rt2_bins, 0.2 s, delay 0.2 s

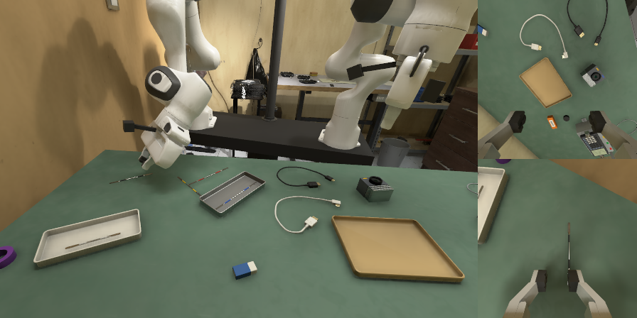R 650 -257 59, 49 -48 -73, -70 -71 0, 26. L 639 320 253, 5 -12 -99, -93 36 -9, 80. Camera 1141 134 396, -85 -20 -49, -25 97 3

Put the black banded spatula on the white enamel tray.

0 128 124 128 128 128 127 173 128 128 128 128 128 128 0
